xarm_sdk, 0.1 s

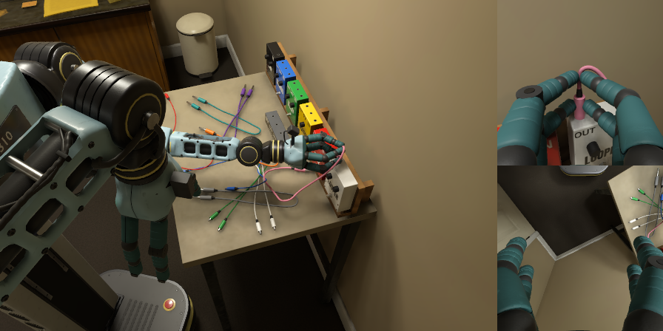R 410 -32 445, 0 0 -100, 0 100 0, 112, tips 19 -66 131, 19 66 131, -19 66 131, -19 -66 131. L 646 385 173, 99 15 3, 15 -99 -2, 0, tips 18 7 132, 19 -9 132, -19 -12 130, -19 11 130. Base. Camera 594 -248 888, -17 60 -78, 97 23 -4
right.set_servo_cartesian([410.3, -32.0, 444.9, -180.0, -0.1, 180.0])
right.set_gripper_position(850)
right.move_thumb(18.6, -65.9, 131.2)
right.move_index(18.6, 65.7, 131.2)
right.move_middle(-18.6, 65.7, 131.2)
right.move_ring(-18.6, -65.7, 131.2)
left.set_servo_cartesian([645.8, 385.5, 173.2, -39.0, -88.1, -132.5])
left.set_gripper_position(0)
left.move_thumb(18.0, 7.3, 132.5)
left.move_index(18.6, -8.8, 132.4)
left.move_middle(-18.6, -11.7, 130.5)
left.move_ring(-18.6, 10.5, 130.0)
base.move(0.0, 0.0, 0.0)

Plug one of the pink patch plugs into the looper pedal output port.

right.set_servo_cartesian([411.2, -31.2, 444.9, -179.9, -0.2, 180.0])
left.set_servo_cartesian([646.4, 385.7, 174.8, -39.7, -88.2, -131.8])
left.move_thumb(19.0, -20.6, 114.6)
left.move_index(18.6, 30.1, 104.4)
left.move_middle(-18.6, 22.1, 107.6)
left.move_ring(-18.6, -22.1, 108.2)
